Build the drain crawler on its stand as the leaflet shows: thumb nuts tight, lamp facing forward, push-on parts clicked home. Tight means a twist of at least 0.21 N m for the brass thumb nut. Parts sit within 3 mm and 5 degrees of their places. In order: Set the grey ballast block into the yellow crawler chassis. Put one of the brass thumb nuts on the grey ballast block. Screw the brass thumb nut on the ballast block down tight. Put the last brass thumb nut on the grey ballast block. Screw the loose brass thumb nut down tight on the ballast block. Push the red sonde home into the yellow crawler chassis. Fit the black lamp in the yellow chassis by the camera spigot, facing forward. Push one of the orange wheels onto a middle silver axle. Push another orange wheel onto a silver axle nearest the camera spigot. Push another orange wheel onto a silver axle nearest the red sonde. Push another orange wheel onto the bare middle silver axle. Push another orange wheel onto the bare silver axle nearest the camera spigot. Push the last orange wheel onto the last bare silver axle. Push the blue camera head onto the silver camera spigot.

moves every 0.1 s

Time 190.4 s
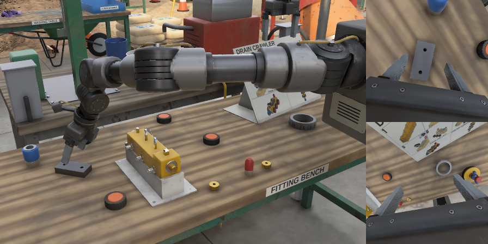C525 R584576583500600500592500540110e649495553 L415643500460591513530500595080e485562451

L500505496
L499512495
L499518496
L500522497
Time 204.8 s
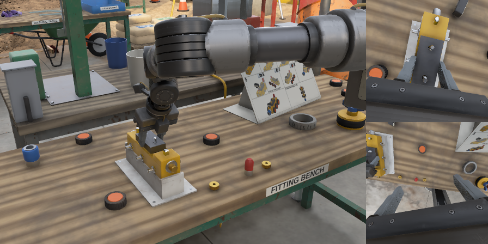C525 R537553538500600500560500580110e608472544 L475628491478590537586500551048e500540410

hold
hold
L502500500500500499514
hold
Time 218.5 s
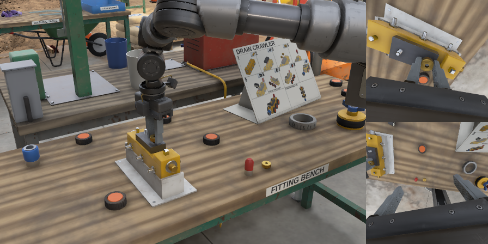C525 R538552538500600500560500580110e608471544 L479623485500600500565500424025e499526434

L499501500500503500500
hold
hold
L500500500500500500500
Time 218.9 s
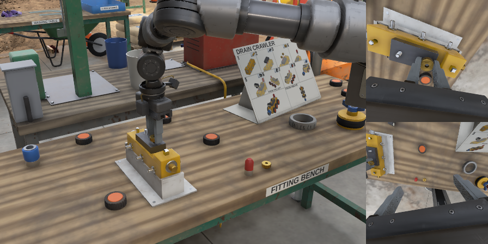C525 R538553538500600500560500580110e608471544 L479623485500600500559500419025e499526434

hold
hold
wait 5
L500500500500500500513
hold
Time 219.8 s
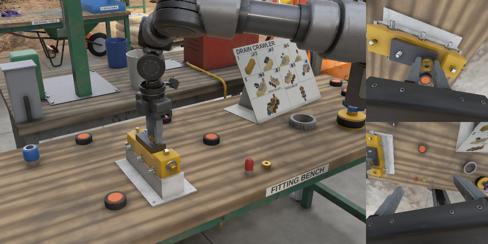C525 R538553538500600500560500580110e608471544 L479623485500600500559500419025e499526434

hold
hold
L500500500500495500500
L500500500500475500500
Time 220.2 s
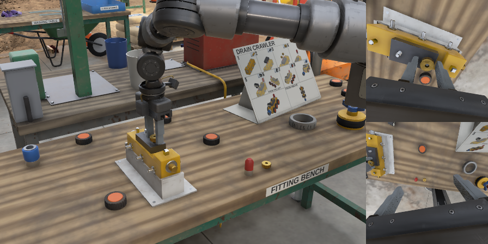C525 R538553538500600500560500580110e608471544 L479623485500600500561500421038e499526434

L500501500500455501500
L500501500500444501500
L500501499500443500500
L500500500500442500500
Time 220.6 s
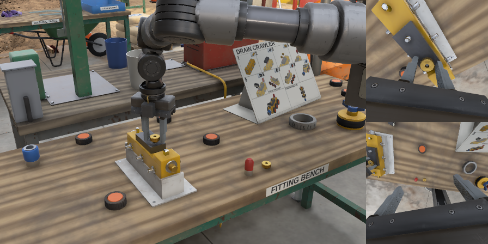C525 R538553538500600500560500580110e608471544 L479624485500600500598500478038e499530433

L501500500500443500500
L500500500500442500500e500501500
L500500500500442500500
L500499501500442500500e500500500
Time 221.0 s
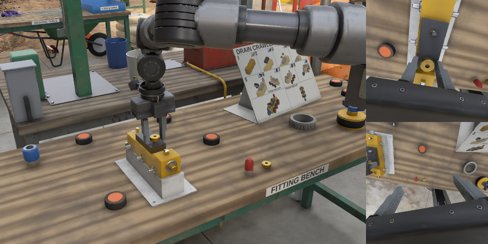C525 R538553538500600500560500580110e608472544 L479624485500600500583500555038e499532432

L501500500500442500500e500498499
L500500500500442501500
L500500500500443500500e500501501
L500500500500442500500e500500500
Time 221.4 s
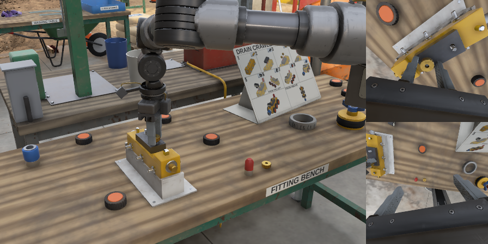C525 R538553538500600500560500580110e608471544 L479624485500600500518500598038e499533432

L500499500500442500500
L501500500500443500500e500498500
L500500500500442500500
L500500500500442500500e500499500
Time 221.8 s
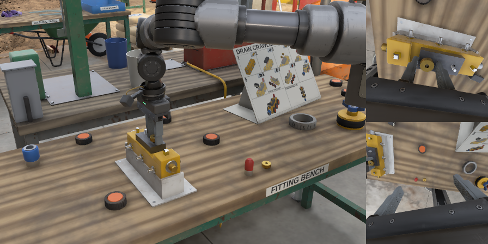C525 R538553538500600500560500580110e608471544 L479624485500600500442500581038e499532432

L500500500500442500500e500499500
L500500500500442500500
L500499500500443500500e500498500
L501500500500442500500
